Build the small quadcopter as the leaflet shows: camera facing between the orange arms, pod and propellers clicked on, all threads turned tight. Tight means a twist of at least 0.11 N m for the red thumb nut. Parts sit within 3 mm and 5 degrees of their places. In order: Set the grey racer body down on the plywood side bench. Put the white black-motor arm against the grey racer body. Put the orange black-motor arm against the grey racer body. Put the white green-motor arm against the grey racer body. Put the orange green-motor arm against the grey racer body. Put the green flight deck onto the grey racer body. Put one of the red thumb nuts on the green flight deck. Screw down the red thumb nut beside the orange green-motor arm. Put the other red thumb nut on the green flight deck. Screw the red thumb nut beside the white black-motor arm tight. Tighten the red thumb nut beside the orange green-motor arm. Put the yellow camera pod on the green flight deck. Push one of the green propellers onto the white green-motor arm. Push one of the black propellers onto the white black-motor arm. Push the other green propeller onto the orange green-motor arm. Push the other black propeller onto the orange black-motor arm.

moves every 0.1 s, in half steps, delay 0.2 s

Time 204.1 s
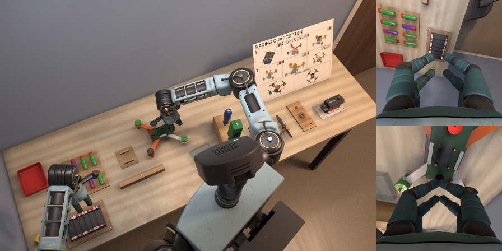C561 R490851445514599509449500586000t518493629i519506629m481506629r481494629e555772441 L414801343500600500558500419016t519516631i519484631m481484631r481516631e421751268

R506514482501630497500t501503499i500492497m500493496r500507496
R501514482500632496500i500493498m500493497r500507497
R498514481498632496500
R495514483498632496500t501504499i500492497m500492496
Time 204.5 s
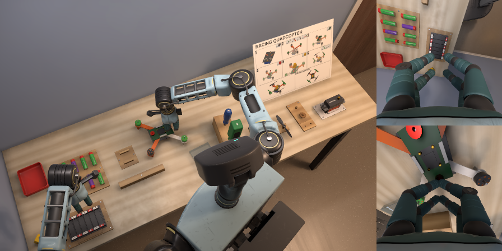C561 R491852442516599497518500598000t518494628i519506628m481506629r481494629e555774441 L414801344500600500558500419016t519516631i519484631m481484631r481516631e421751268

R493514483498632496500e506508499
R489514485498632496500
R488514488497632497500
R485514491497632499500
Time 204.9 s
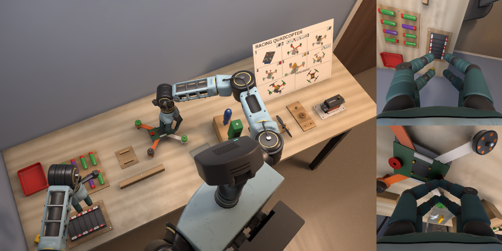C561 R489852439508599486586500552000t518494628i519506628m481506629r481494629e557775441 L414801344500600500558500419016t519516631i519484631m481484631r481516631e421751268

R484514494497634499500t500503500i500493498m500493497
R484514498497634499500
R486514502496632500500
R486514504496632500500t500501500i500495499m500495498r500505498
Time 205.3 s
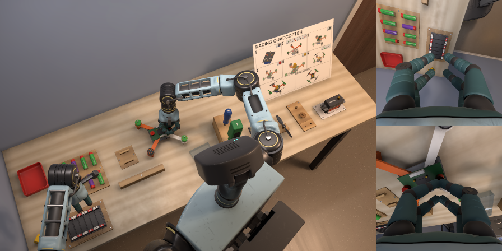C561 R486852438497599485599501487000t518494629i519506629m481506629r481494629e560776441 L414801344500600500558500419016t519516631i519484631m481484631r481516631e421750268

R488514507496632500500i500497500m500497499r500503499e513502501
R491514508496632502500t501499500i500499500m500499499r500502499e513500501
R491514510496632502500t501499501i500500501m500499500r500501500
R495514513496632502500t500498501i500501501m500499500r500501500
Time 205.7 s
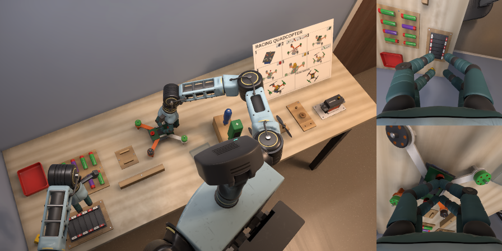C561 R483852440487599490563501423000t518494629i519506629m481507630r481494630e563775441 L414801344500600500558500419016t519516631i519484631m481484631r481516631e421750268

R497514514496632502500t500501501i500498500m500496499r500504499
R500514515497632503500t500503500i500495499m500493497r500507497
R504514516499632503500r500506497
R506516515499634503500t500502500i500496499m500495498r500504498e493508499
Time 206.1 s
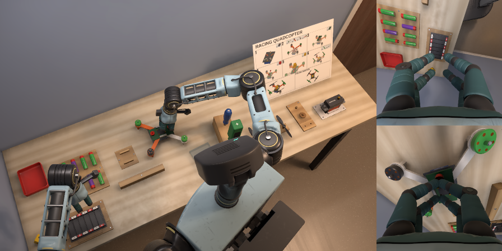C561 R482852443484599502493501400000t518494629i519505629m481507630r481494630e565776441 L414801344500600500558500419016t519516631i519484631m481484631r481516631e421750268

R510516513499630503500t500500501i500498500m500497499r500502499e488508498
R509516511499612503500i500500501m500499499r500501499
R509514507499588503500t500499501i500501501r500500499
R506510504501554502500i500502501m500501500r500499500
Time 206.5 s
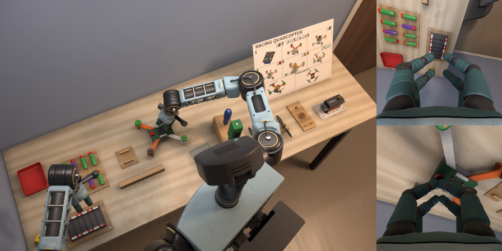C561 R484851446490599513424501435000t518493629i519505629m481507630r481493630e563776441 L414801344500600500558500419016t519516631i519484631m481484631r481516631e421751268

R504504500501528502500t500498501
R502502499t500499501i500501501m500499500r500501500
Rt500501500i500499500m500497499r500503499
Ri500498499m500496498r500505498
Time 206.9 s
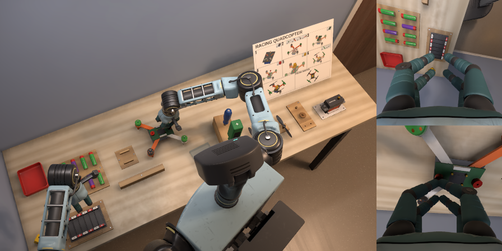C561 R484851446492599514414500449000t518493629i519506629m481507630r481492630e563777441 L414801344500600500558500419016t519516631i519484631m481484631r481516631e421751268

Rm500497499r500504499
Ri500499500m500499500r500502500
Rt500500501i500501500r500501500
Rt500499501m500501500r500499500
R502502499t500496501i500505501m500503500r500496500
R502498499t500493501i500508501m500507501r500492501
R502496499t500491501i500509501m500508501r500492501
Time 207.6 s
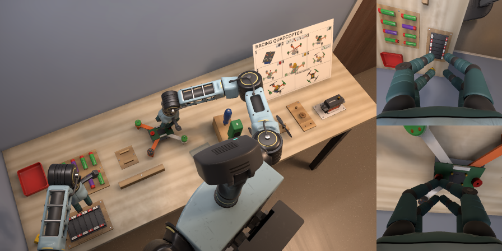C561 R484851446492599515414500449000t518492630i519508630m481508630r481492630e563777441 L414801344500600500558500419016t519516631i519484631m481484631r481516631e421751268

R501492497500488500500t500491502i500506501
R498492496500466500500t500496501
R495494493500434500500
R493496488501400502500
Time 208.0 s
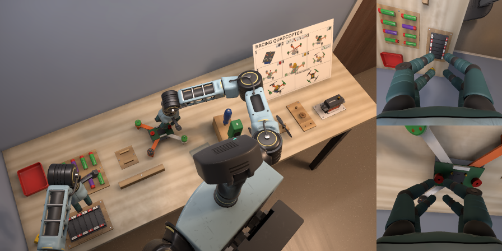C561 R484850446490599514420500440016t518483631i519515631m481515631r481484631e563776441 L414801344500600500558500419016t519516631i519484631m481484631r481516631e421751268

R491498484501376502500t500501500e512492502
R495498483501364502500e505488502
R498500481500360500500e503492501
R501500482500358500500
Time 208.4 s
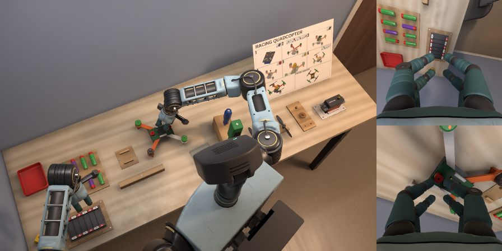C561 R482850444484598506467500406015t518484631i519515631m481516631r481484631e565775442 L414801344500600500558500419016t519516631i519484631m481484631r481516631e421751268

R505500481500358500500
R507498482500356500500
R512498482500358500500
R515498485498358501500
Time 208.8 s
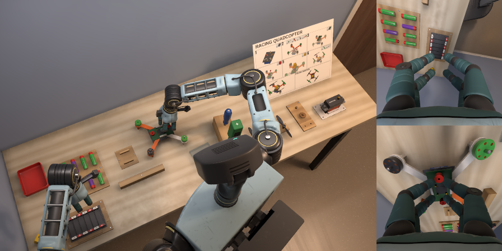C561 R483850441485599492546500411015t518484631i519515631m481516631r481484631e565775442 L414801344500600500558500419016t519516631i519484631m481484631r481516631e421750268

R517500488499358503500
R518500492499358503500
R520500496501358502500e469496498
R521500498500358500500
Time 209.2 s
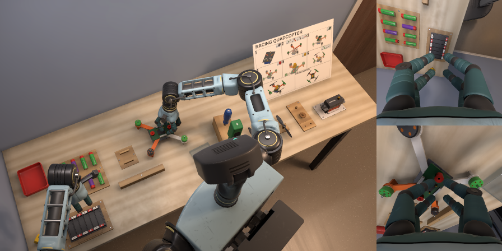C561 R486850438497598483599500484015t518484631i519515631m481516631r481484631e562776441 L414801344500600500558500419016t519516631i519484631m481484631r481516631e421750268

R521498504500358500500
R518498507500358500500
R517498510500358500500
R514498513500358500500
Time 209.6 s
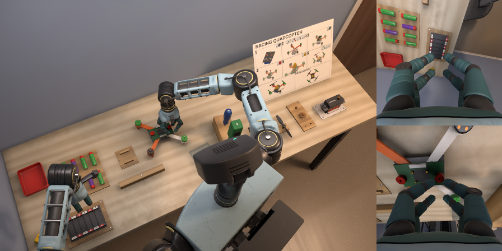C561 R489850439511598486579500561015t518484631i519515631m481516631r481484631e557775441 L414801344500600500558500419016t519516631i519484631m481484631r481516631e421750268

R511500515500358500500
R507500517500358500500
R503500518500358500500e489486500
R499498518501358502500e496484502
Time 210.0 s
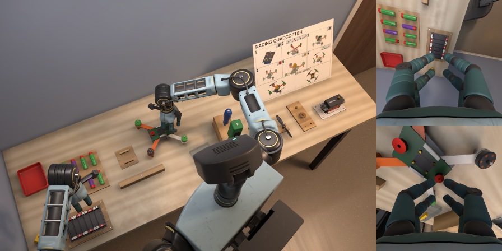C561 R491850442518598498509500600015t518484631i519515631m481516631r481484631e555774441 L414801344500600500558500419016t519516631i519484631m481484631r481516631e421750268

R498498516500370500500e501484502
R497498512500392500500
R497500508500426500500
R500500504500458500500
